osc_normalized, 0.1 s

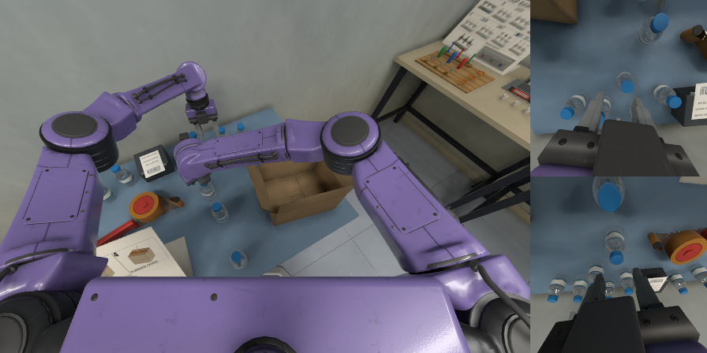R 451 218 179, 31 25 -92, -61 79 1, 49. L 628 207 187, -14 -5 -99, -22 98 -2, 49. Base. Head 0 60. Camera 117 0 758, 50 0 -87, 0 -100 0

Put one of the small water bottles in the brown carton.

[-0.001, -0.002, -0.005, 0.000, 0.000, 0.000, -0.05, 0.001, 0.005, -0.005, 0.000, 0.000, 0.000, -0.05, 0.000, 0.000, 0.000, 0.000, 0.000]
